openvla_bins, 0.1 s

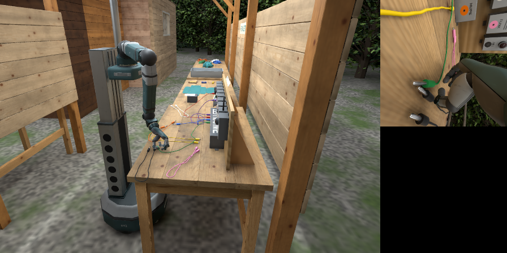R -184 143 1323, -17 94 -30, 97 10 -23, 8, tips 17 31 106, 18 63 108, 6 43 75. Base. Camera 1509, 1 -92 -39

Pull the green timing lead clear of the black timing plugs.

128 132 130 128 128 128 20 128 128 128 128 128 128 128 128 128 128 128 128
